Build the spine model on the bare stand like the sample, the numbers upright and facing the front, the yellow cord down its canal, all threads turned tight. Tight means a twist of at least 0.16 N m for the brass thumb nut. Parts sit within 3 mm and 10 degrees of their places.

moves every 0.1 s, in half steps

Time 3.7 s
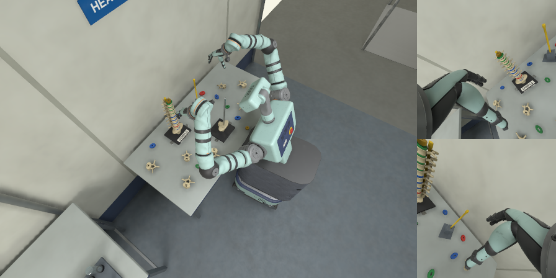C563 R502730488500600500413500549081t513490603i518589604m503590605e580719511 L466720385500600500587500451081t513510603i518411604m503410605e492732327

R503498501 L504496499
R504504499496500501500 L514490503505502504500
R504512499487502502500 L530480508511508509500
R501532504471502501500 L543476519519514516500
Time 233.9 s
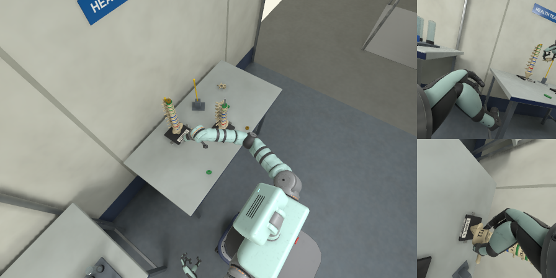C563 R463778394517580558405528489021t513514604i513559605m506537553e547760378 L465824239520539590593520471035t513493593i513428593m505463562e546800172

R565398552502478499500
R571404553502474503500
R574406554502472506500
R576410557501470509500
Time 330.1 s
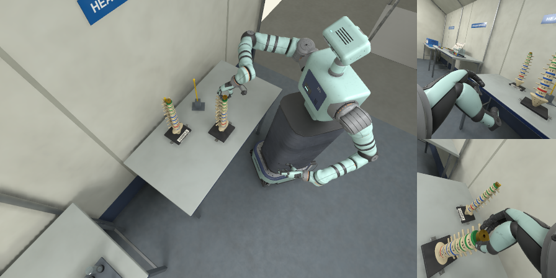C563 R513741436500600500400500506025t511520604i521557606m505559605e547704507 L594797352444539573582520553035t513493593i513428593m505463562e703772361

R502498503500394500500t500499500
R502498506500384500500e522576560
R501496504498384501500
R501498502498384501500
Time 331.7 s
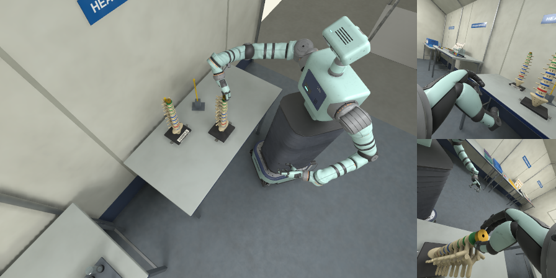C563 R513741436500600500541499409024t513519604i520556606m505557605e548722505 L594797353444539573582520553035t513493593i513428593m505463562e703772361

R503496501500504500500i500493500m500495500
R501496502500504500500t500501500i500499500m500499500
R502498503500504500500t500509499i499497499m500498499
R502498503500512500500t501515496i499494497m500495497
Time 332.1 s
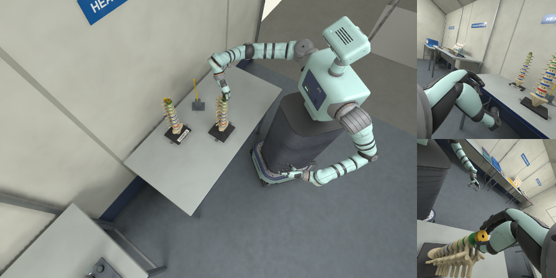C563 R513740436500600500538500408022t512519605i520554606m506555605e548722506 L594797353444539573582520553035t513493593i513428593m505463562e703772361

R501498502500550500500t502519495i498492497m499492497
R503498501501592502500m499492497
R504496502501612502500t503518495i498490497m499492497e520502561
R503496501498616501500m500492497
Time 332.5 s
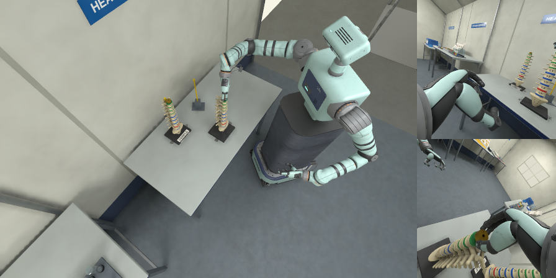C563 R513741436500600501470501405020t512522604i520554605m505554605e551723516 L594797353444539573582520553035t513493593i513428593m505463562e703772361

R503496501497616499500t503517495
R503496501498616501500
R503496501500616500500e486454476
R504496499500616500500
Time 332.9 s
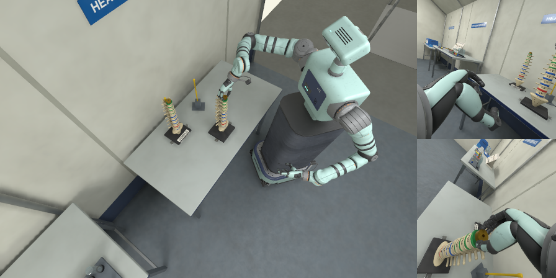C563 R513741436501600500407501462019t511522604i520554605m505554605e551715518 L593797353444539573582520553035t513493593i513428593m505463562e703772361

R503496498500616500500
R503496501501608502500
R503494501502568503500
hold
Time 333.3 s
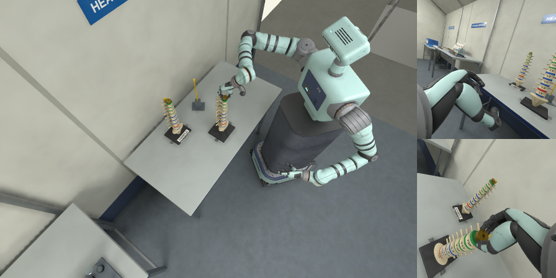C563 R513741436499600500403499523019t511522604i520554605m505555605e547702506 L594797353444539573582520553035t513493593i513428593m505463562e703772361

hold
R503496501502500499500t505517495
hold
Rt504513497i499492498m500493498
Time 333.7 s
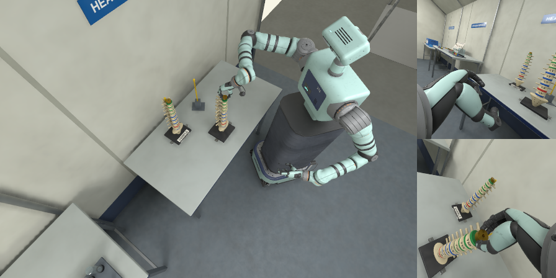C563 R513741436500600500403500524020t512522604i520554605m505554605e547701505 L594797353444539573582520553035t513493593i513428593m505463562e703772361

R503496501500498500500t501504499i500497499m500498499
Rt499500500i500501500m500501500
R502496499500498500500t499499500i500501500m500501500
R503496498500488500500t500498500i499502500m500502500
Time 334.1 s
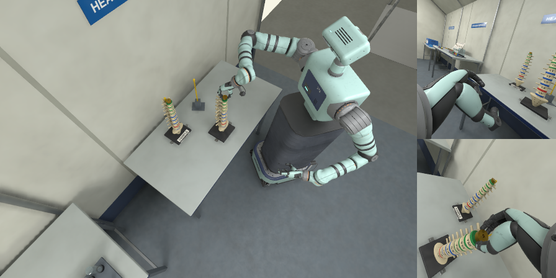C563 R513740436500600500402500521023t511520604i520556605m505556606e547701505 L594797353444539573582520553035t513493593i513428593m505463562e703772361

R504498499500448500500
R503498501499406498500
R502498503499388498500
R503496505498384501500m500499499
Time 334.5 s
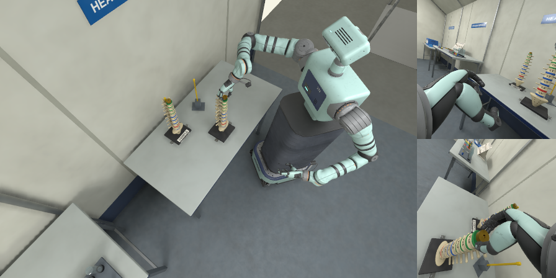C563 R513741436501600501411501454026t511519604i519557605m505558605e550713516 L594797353444539573582520553035t513493593i513428593m505463562e703772361

R502496503498384501500e517558532
R501498502500384500500
R500498500500382500500
R500498500498382501500
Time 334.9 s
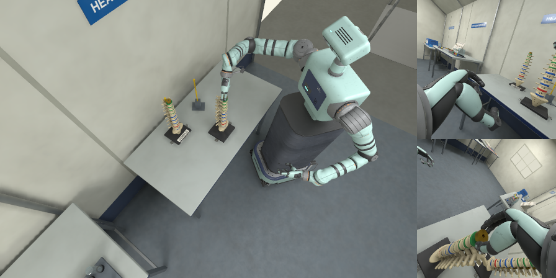C563 R513740436501600501468501405026t511519604i519558605m505558605e551722518 L594797353444539573582520553035t513493593i513428593m505463562e703772361

R503498501498384501500i501501500m500501500e481512438
R503496501498392501500t501501500
R502496499498430501500
hold
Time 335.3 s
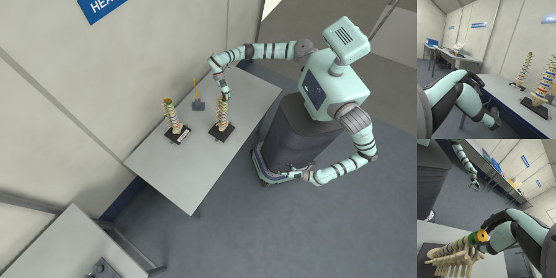C563 R513741436501600499540499408027t512519604i520558605m505559605e548722506 L593797353444539573582520553035t513493593i513428593m505463562e703772361

hold
R504496502501500502500
Ri500497500m500498500
R503498501500502500500t501500500i500494500m500496500
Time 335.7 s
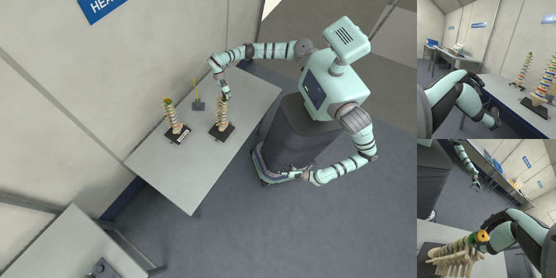C563 R513740436500600499541499409026t512519604i520557605m505558605e548722505 L594797353444539573582520553035t513493593i513428593m505463562e703772361

R503498501500504500500
Ri500494500m500496500
R501496502500504500500i500499500m500496500
Rt500501500m500498500
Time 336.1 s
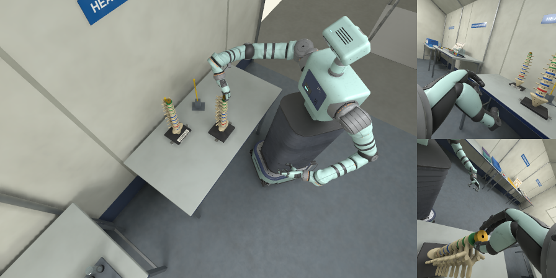C563 R513740436500600499539499408023t513518605i521554606m505554605e548722506 L594797353444539573582520553035t513493593i513428593m505463562e703772361

R502498503500510500500t500508499i499495499m500498499
R502498503502550499500t501514497i498492498m500496498
R501498502503594501500m500495498
R501498502501612502500t502514496i498492497m500494497
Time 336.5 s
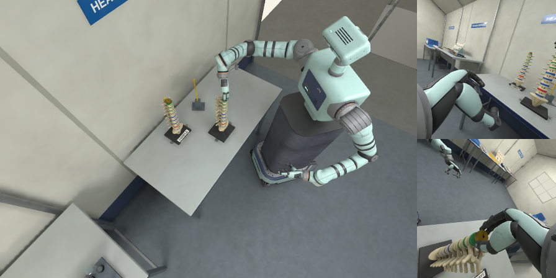C563 R513741436500600501503501400020t513521604i520553606m505554605e550723513 L594797353444539573582520553035t513493593i513428593m505463562e703772361

R501498502498616501500t502515496i499491497m500493497e516488547
R501498502498616501500t502516495i499490496m499492496
R503496501498616501500m499492497
R503496501498616501500
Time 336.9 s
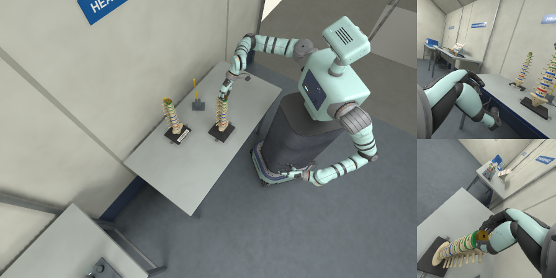C563 R513741436501600501418501442019t512522604i521552605m505555605e551717519 L593797353444539573582520553035t513493593i513428593m505463562e703772361

R503496501498616501500t503515496
R503496501501618502500
R503496501501610502500
R504494502501568502500
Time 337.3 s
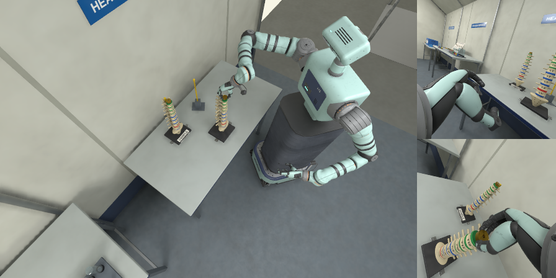C563 R512741436500600500402500519019t512522604i521552605m505555605e548702507 L593797353444539573582520553035t513493593i513428593m505463562e703772361

R504494502501524502500
hold
hold
Rt502512497i498493498m500493498
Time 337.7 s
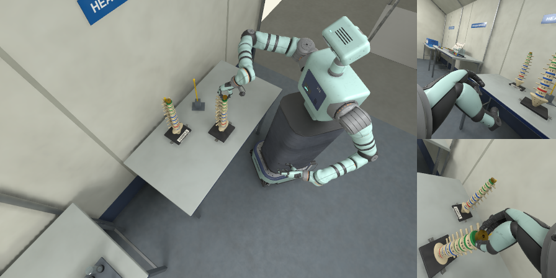C563 R512741436500600500403500524019t513522604i521552605m505555605e547700505 L593797353444539573582520553035t513493593i513428593m505463562e703772361

R504496499500498500500t500504499i499497499m500498499
R504496499500496500500t499500500i500501500m500501500
R504496502500488500500t500499500m500501500
R503496501500448500500t500498500i500501500m500502500
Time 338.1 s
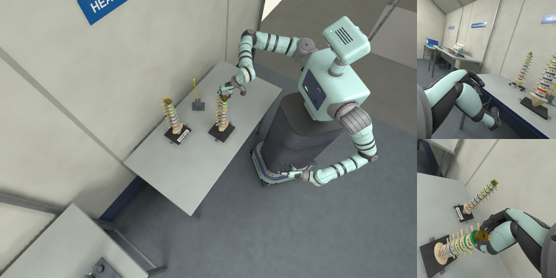C563 R513740436500600500401500514023t512521604i521555606m505557605e547701506 L594797353444539573582520553035t513493593i513428593m505463562e703772361

R503498501500406500500t500498500i500501500e513574561
R504498502500388500500t500498500
R503498505500384500500i500500499
R501498504500384500500t500501500
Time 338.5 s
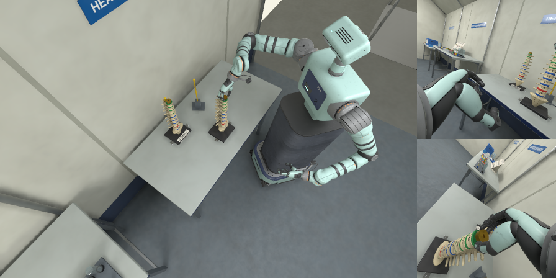C563 R513741436500600501423501436026t512519604i521556605m505558605e551715518 L594797353444539573582520553035t513493593i513428593m505463562e703772361

R500498500498384501500t500501500e507548507
R500498500497384499500
R503498501500382500500i500499500
R503496501500382500500e480510436
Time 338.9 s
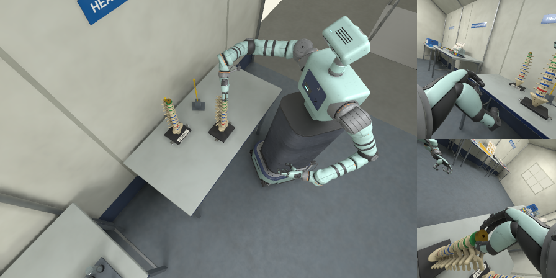C563 R513741437500600500501500400025t512520604i521556605m505558605e551722516 L594797353444539573582520553035t513493593i513428593m505463562e703772361

R503496501500392500500
R502496499498432501500
R503496501499476503500
R504496502501496502500
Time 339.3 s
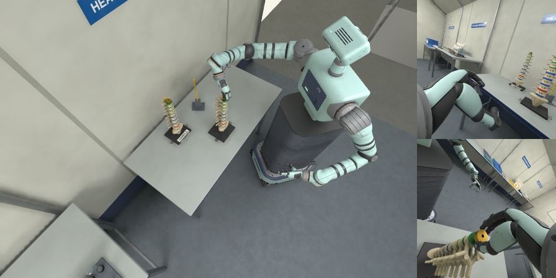C563 R513741436500600499541499409025t512519604i521556605m505558605e548722506 L593797353444539573582520553035t513493593i513428593m505463562e703772361

hold
hold
R501498502500502500500t500502500i499498500m501497500
Rt500505500i499496500m501495500
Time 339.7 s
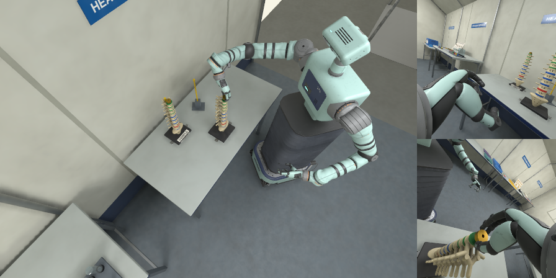C563 R513740436500600499541499409024t512520604i521555605m505558605e548722505 L594797353444539573582520553035t513493593i513428593m505463562e703772361

R503498501500504500500i499498500
Rt501502500i499499500m500499500
R501498502500504500500t501510498i499497499m499497498
R501498502500512500500t502516496i498493498m499494497
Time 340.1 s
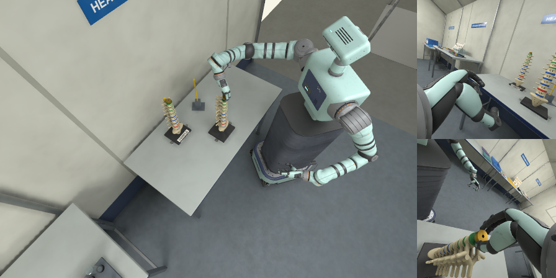C563 R513740436500600500537500407021t512521604i520554605m505556605e548722506 L594797353444539573582520553035t513493593i513428593m505463562e703772361

R501498502501550502500t502518495i498492498m499492497
R503498501501592502500t502518495i498491497m500491497
R501496502500612500500i499490497
R501498502498616501500e516482547
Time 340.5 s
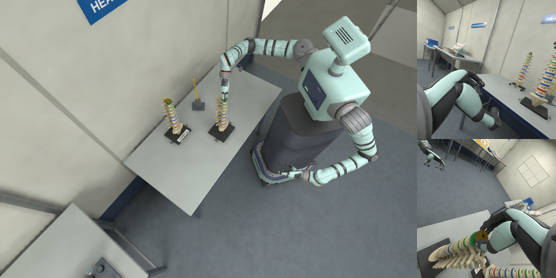C563 R513740436500600501481501402020t512522604i520554605m505556605e551722517 L594797353444539573582520553035t513493593i513428593m505463562e703772361

R503498501498616501500
R503498501497616499500
R503498501500616500500
R503498501500616500500
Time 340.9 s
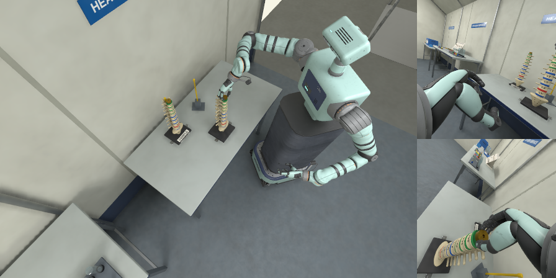C563 R513741436501600500408501462019t512523604i521553605m506556605e551713518 L593797353444539573582520553035t513493593i513428593m505463562e703772361

R503496501500616500500
R503496501501608502500
R503496501502568503500
hold
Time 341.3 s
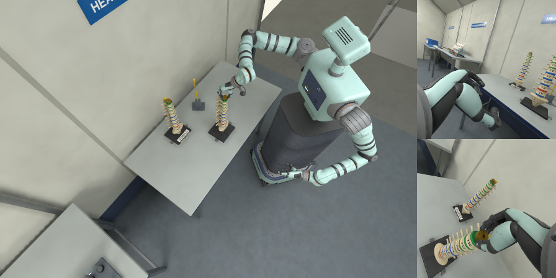C563 R513741436499600500403499523019t511523604i521553605m506556605e547700506 L593797353444539573582520553035t513493593i513428593m505463562e703772361

R502496503502504499500
R502496503
hold
Rt502513496i498494498m499492497
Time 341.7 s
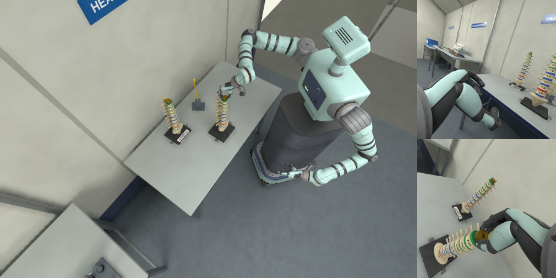C563 R513741436500600500403500524019t512523604i521553605m506556605e547699505 L594797353444539573582520553035t513493593i513428593m505463562e703772361

Rt501504499i499498499m500497499
R503496501500498500500t500499500i500501500m500501500
R503496501500496500500t500499500
R504496502500488500500t500498500i500502500m500502500
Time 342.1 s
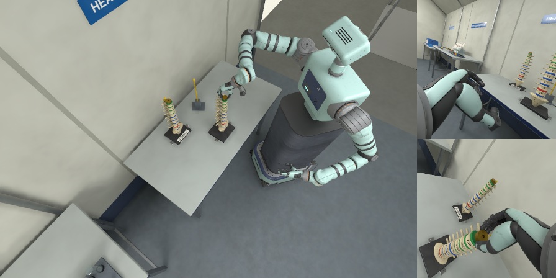C563 R513740436500600500402500521023t512521604i521555605m506558606e547700505 L594797353444539573582520553035t513493593i513428593m505463562e703772361

R503498501500450500500t500498500i500502500m500502500e505548538
R503498501499408498500
R502498503499388498500t500499500i500501500
R502498506498382501500
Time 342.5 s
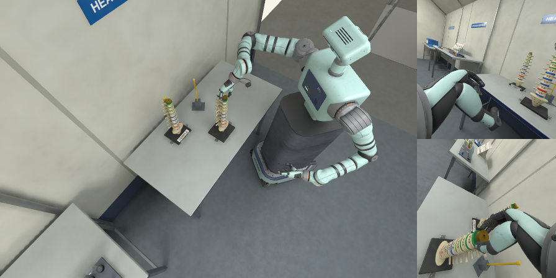C563 R513741436501600501411501454026t512519604i521557605m506560606e550712516 L594797353444539573582520553035t513493593i513428593m505463562e703772361

R501498504498382501500i500501500
R501496502498384501500t501500500
R500496500498384501500e496538481
R500498500500384500500m500499500
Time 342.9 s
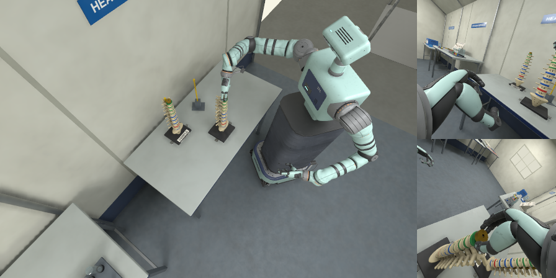C563 R513741437500600501479501402027t512519604i521558605m506559606e551721518 L594797353444539573582520553035t513493593i513428593m505463562e703772361

R502498499500384500500i499501500
R504496499498390501500t500501500
R504496499498430501500
hold
